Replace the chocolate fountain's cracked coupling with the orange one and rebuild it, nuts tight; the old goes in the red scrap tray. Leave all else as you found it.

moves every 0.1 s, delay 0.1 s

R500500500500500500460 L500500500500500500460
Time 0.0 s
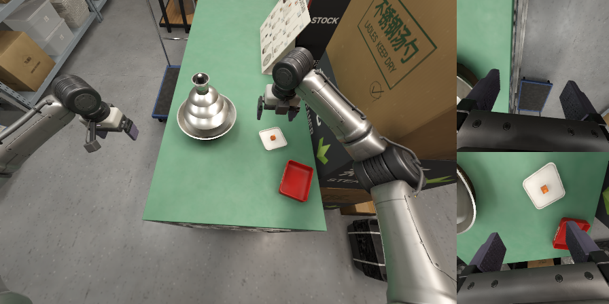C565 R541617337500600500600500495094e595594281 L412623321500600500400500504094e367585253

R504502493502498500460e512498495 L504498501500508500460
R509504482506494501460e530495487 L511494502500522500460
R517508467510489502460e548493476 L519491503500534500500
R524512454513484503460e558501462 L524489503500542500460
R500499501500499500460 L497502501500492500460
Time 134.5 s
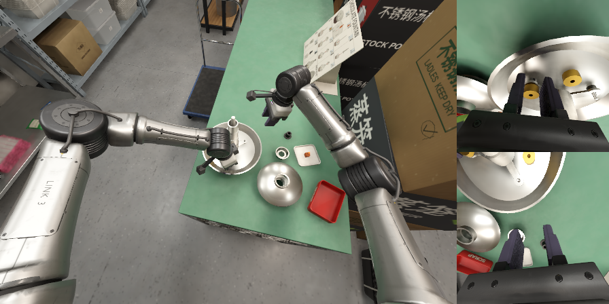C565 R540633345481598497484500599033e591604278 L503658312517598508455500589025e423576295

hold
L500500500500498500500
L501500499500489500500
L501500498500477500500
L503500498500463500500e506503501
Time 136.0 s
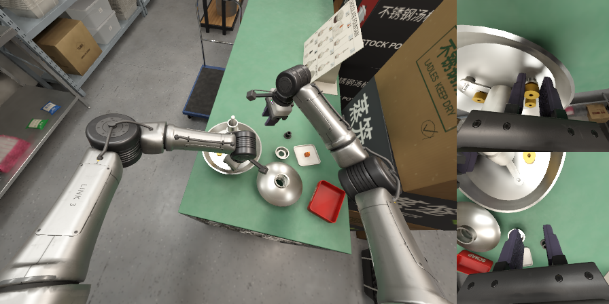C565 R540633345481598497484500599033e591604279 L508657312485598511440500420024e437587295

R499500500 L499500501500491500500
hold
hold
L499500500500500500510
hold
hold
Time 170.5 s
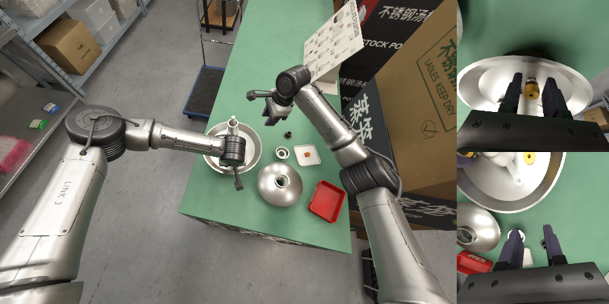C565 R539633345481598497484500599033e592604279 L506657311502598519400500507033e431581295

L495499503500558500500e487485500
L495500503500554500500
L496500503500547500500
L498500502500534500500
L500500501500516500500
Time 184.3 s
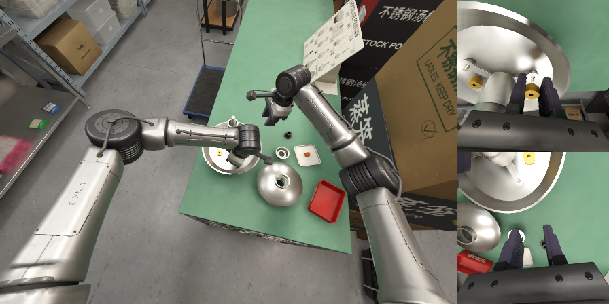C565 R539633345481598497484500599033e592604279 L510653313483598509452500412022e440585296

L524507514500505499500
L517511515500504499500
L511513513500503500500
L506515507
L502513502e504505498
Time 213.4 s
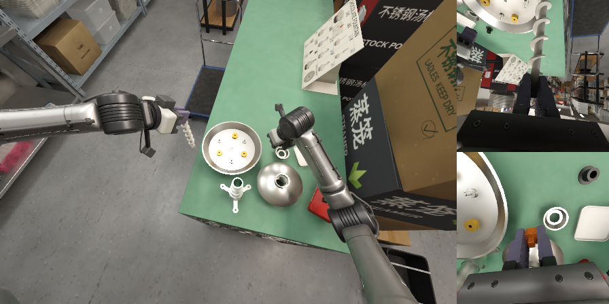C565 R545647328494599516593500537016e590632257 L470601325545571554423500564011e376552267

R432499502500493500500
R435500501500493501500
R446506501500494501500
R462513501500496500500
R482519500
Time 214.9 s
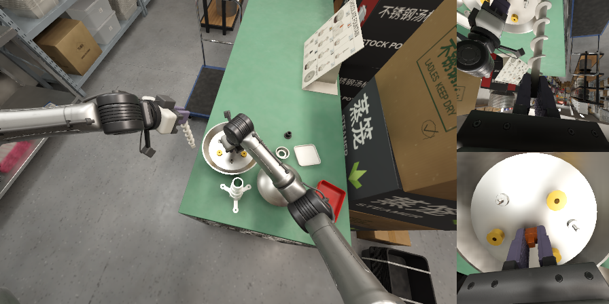C565 R507658328492599515587500549016e564633264 L470601325545571554423500564011e376552267

R500508500
hold
hold
R500502500500500500536
hold
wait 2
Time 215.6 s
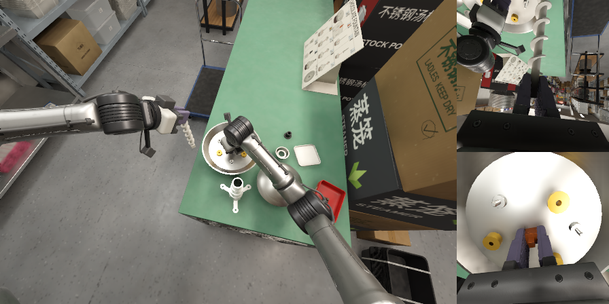C565 R506661328492598515587500549016e564634263 L470601325545571554423500564011e376552267

hold
hold
hold
hold
R500497500
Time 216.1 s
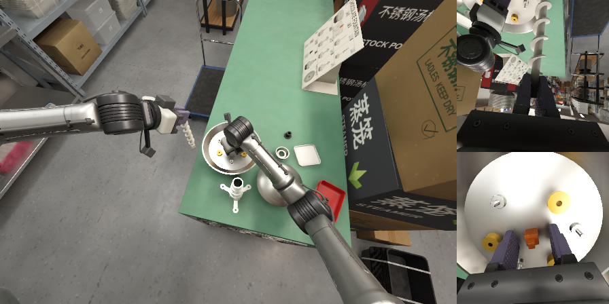C565 R507661328492598515587500549052e564634263 L470601325545571554423500564011e376552267

R500486500
R500474500
R500463500
R502457497500502500500
R510454484500510500500e513491508
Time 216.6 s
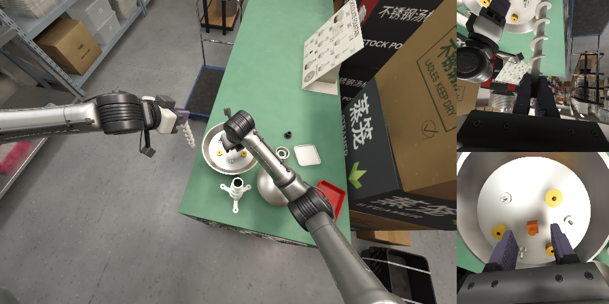C565 R507651328492598515587500549052e564632265 L470601325545571554423500564011e376552267

R519455469500519500500e529489506
R525459459500525500500e547478511
R525462454499527500500e558462517
R516467448499524500500e552454519
R504473442499519500500e535455518 L501500500
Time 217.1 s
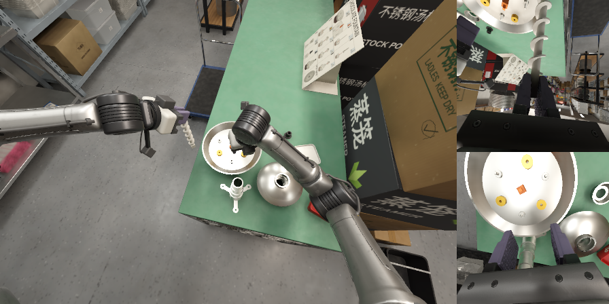C565 R516628312497598518598500518052e582621271 L470601325545571554423500564011e376553267

R488485441498512501500e514462518 L510500501
R478496447e498466519 L522500503
R481509465e495475514 L534499506
R491518484e500486506 L540499507
R498516495499500500500e503495501 L543500506
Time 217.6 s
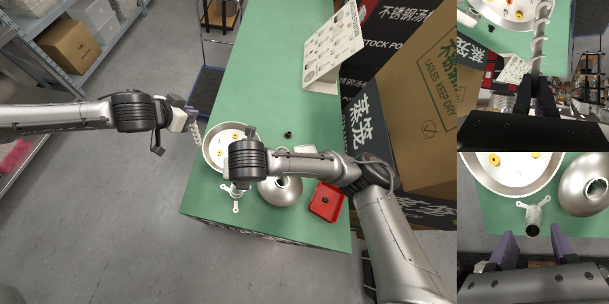C565 R511622286500598518600500499052e589602280 L478601326545571554423500564011e382552273

L543500506
L543499506
L542500506
R500501500 L535505504e532502516
L524511503e523504511
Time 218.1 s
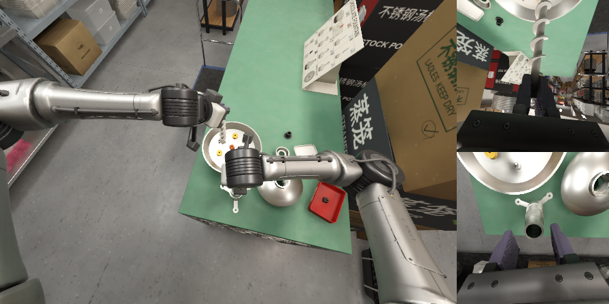C565 R511626284500598518600500499052e590601280 L501601330545571554423500564011e402552287

L512515502
L504515501
L500510500
hold
hold
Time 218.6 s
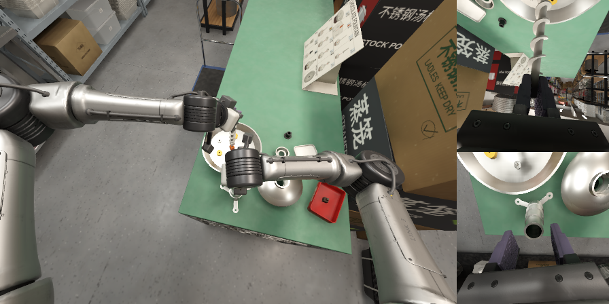C565 R511627284500598518600500499052e590601280 L508608331545571555423500564011e409556290

hold
R500513500e504495501 L500503499
R500526500e506490502 L500506499
R501528500e506490502 L500508500
R501521500e503496500 L500506500500501500500
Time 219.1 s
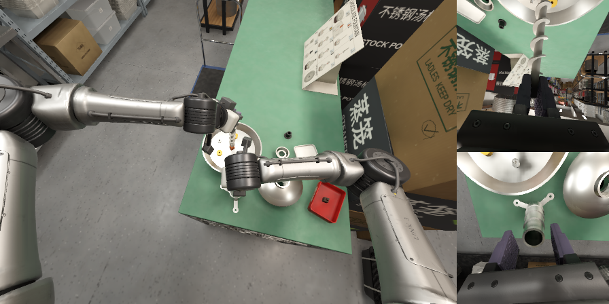C565 R511633284500598518600500499052e591599281 L508609331545571554423500564011e409557290

R500512500 L500504500
hold
hold
hold
R500499500500500500460 L500504500
R500500500500500500460 L500507500
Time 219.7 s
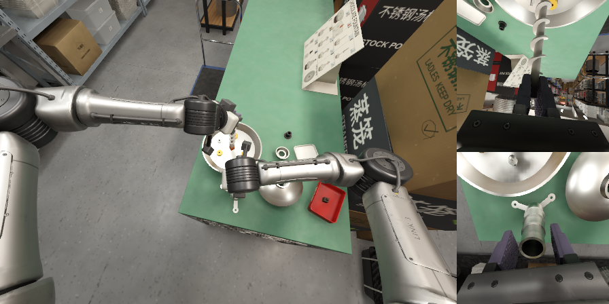C565 R511638284500598518600500499052e592598281 L508610331546571554424500565011e409558290

R500500500500500500460 L500506500
R500500500500500500460
R500500500500500500460
hold
hold
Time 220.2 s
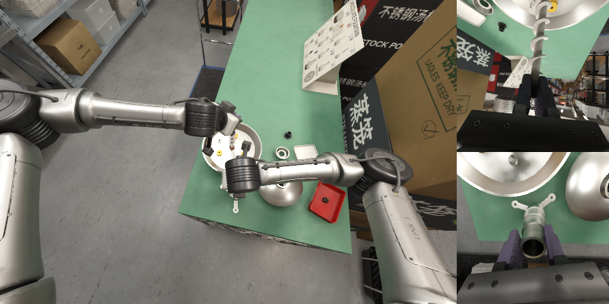C565 R511638284500598518600500499035e592599281 L508612331546571554424500565011e409560291

hold
hold
hold
L500501500500500500523
hold
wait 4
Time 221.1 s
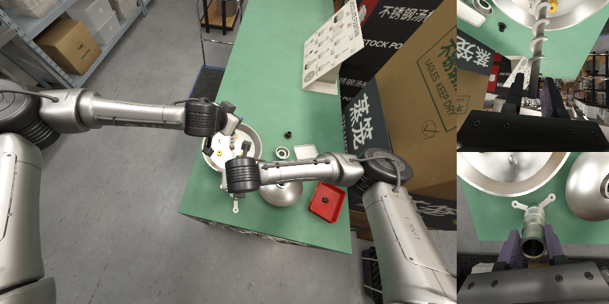C565 R511638284500598518600500499035e592598281 L508612331546571554424500565033e409560291

R500495500 L497495497
R500485500 L492486491
R500469500e498481507 L481480486
R500454500e498461513 L468479485499500501500
R499442501e498441516 L455487489498501501500e458485476
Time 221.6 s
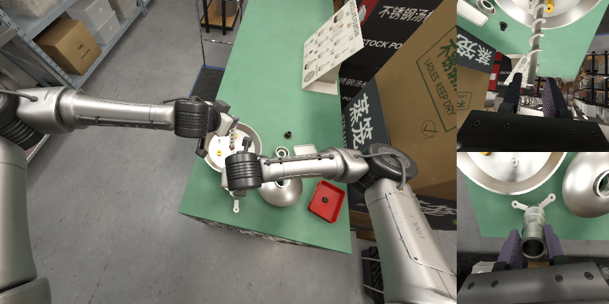C565 R511629284500599517600500499035e592595282 L502607327546571554424500565034e404557288

R499435501e498434513 L443501496497501502500e453492470
R499432501e498429508 L438511500496501503500
R500431501 L439513501496502503500
R501430504e500437497 L449511501498502502500
R500431507e500439493 L462508501498501502500
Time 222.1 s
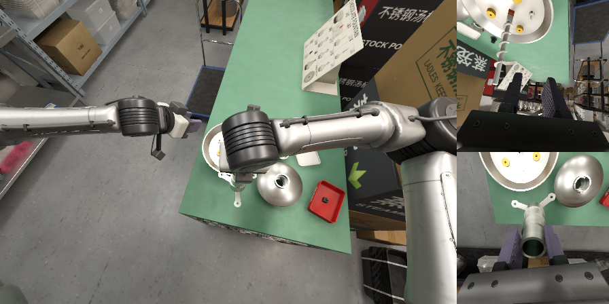C565 R511596285500599517600500499035e591564287 L473609325544575549425500567034e381553273

R499433513e498443490 L478505501
R498440522e497449488 L491502501
R497454532e495466492
R497471542e492486498 L500500500
R496487548e489499503
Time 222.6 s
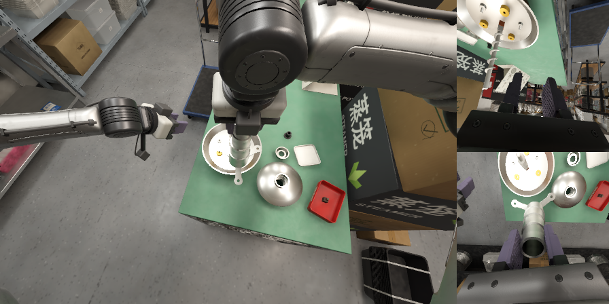C565 R510566296500599517600500499035e590537283 L464610324543577548426500567034e374554266

R496496550e486504506
R496500551e484505507
R496501551e482505507
R497501545e482504506
R497501535e484504505
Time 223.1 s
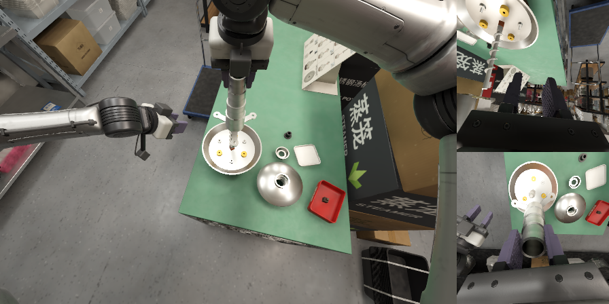C565 R507564322500599517600500499035e582538286 L464610325543577548426500567034e374554266

R498501523e488501503
R499501510
hold
R500500500
hold
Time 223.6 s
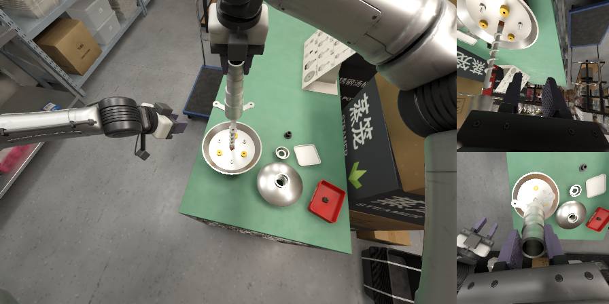C565 R506564330500598518600500499035e578538287 L464610324543577548426500567034e374554266

R500504500
R500511500
R500517500
R500519500
R500520499
R500519499
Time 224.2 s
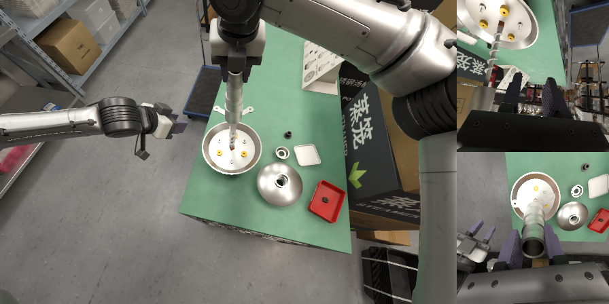C565 R506571330500598518600500499035e579542288 L464610325543577548426500567034e374554266

R500516500
R500514500499499500500
R500510500
hold
hold
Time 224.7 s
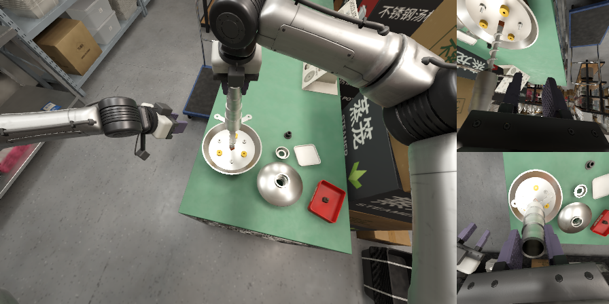C565 R506580330500599517600500500035e580547289 L464610325543577548426500567034e374554266

hold
R500511500
R500524500
R500534500e503515502
R500536500
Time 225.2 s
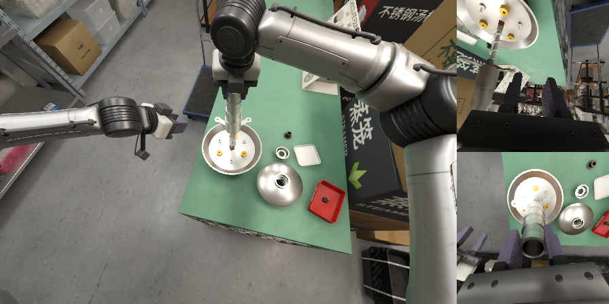C565 R506585330500599517600500500035e581550289 L464610325543577548426500567034e374554266

R500537500
R500538500
R500538500
R500537500
R501531499e499515501
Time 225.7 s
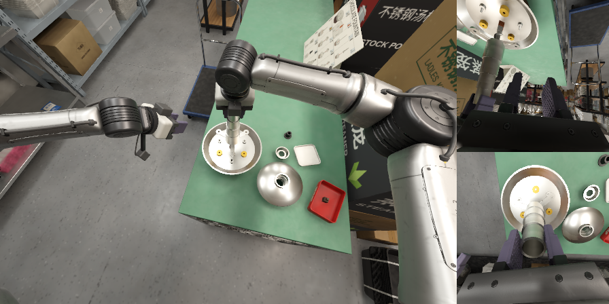C565 R506606330500599517600500500035e582561290 L464610324543577548426500567034e374554266

R501525499e500511500
R500517500e500506500
R500511501e499507500
R500504500e500502500
Re500501500
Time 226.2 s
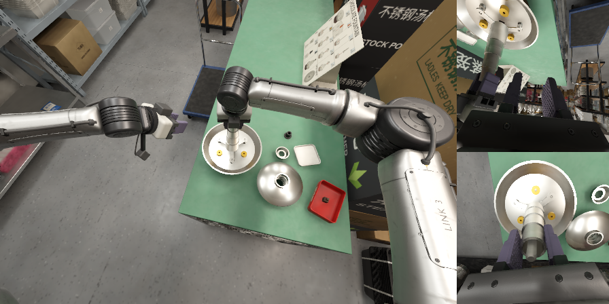C565 R506618330500599517600500500035e582568290 L464611324543577548426500567034e374554266

hold
R500498500500500499500
hold
hold
R501501500
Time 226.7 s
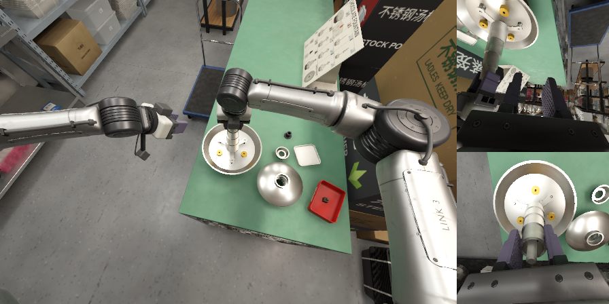C565 R506619330500599517600500499035e581568290 L464610325543577548426500567034e374554266

R500504500
R500506500
R500505500
hold
hold
